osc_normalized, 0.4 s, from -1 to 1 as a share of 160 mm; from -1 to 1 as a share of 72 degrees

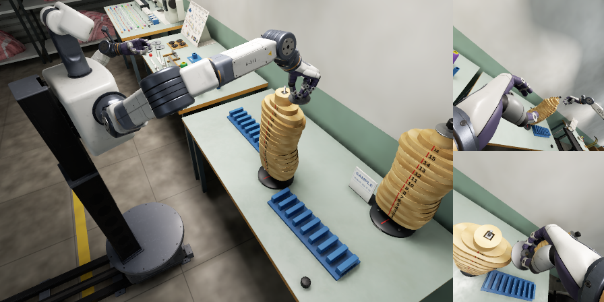R 549 -550 509, 3 1 -100, 96 -28 3, 16, tips 15 30 124, 23 60 125, 6 62 125, -10 43 56, -22 42 51. L 396 252 476, 0 -100 1, -100 0 -8, 44, tips 15 -17 125, 23 -76 126, 6 -77 125, -10 -40 66, -21 -39 59. Base. Camera -110 -998 998, 44 58 -69, 76 -65 -6

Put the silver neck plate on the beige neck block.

[0.291, 0.285, 0.039, 0.000, 0.025, 0.010, 0.99, 0.000, 0.000, 0.000, 0.000, 0.000, 0.000, 0.000, 0.000, 0.000, 0.000, 0.000, 0.000, 0.000, 0.000, 0.000, 0.000, 0.000, 0.000, 0.000, 0.000, 0.000, 0.07, 0.000, 0.000, 0.000, 0.000, 0.000, 0.000, 0.000, 0.000, 0.000, 0.000, 0.000, 0.000, 0.000, 0.000, 0.000, 0.000, 0.000, 0.000]
